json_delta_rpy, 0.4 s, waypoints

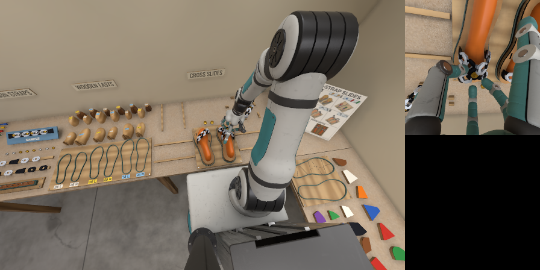R 448 -51 121, 2 10 -99, 73 68 9, 36, tips 0 -26 147, 104 -34 136, 16 21 147, -15 21 147, -104 -34 136. Base. Camera 7 177 862, 49 -7 -87, -15 -99 0

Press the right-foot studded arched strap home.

{"arm": {"position": {"x": -13.2, "y": -6.8, "z": -10.9}, "rotation": {"roll": -5.8, "pitch": 1.1, "yaw": 0.0}, "thumb": {"thumb_x": 0.0, "thumb_y": -0.4, "thumb_z": 0.0}, "index": {"index_x": 8.0, "index_y": -2.0, "index_z": -6.0}, "middle": {"middle_x": -1.0, "middle_y": -0.2, "middle_z": 0.0}, "ring": {"ring_x": -1.0, "ring_y": 0.0, "ring_z": -1.0}, "little": {"little_x": -8.0, "little_y": -2.3, "little_z": -6.9}}, "base": {"forward": 0.2, "left": 0.0, "turn_left": 0.0}}
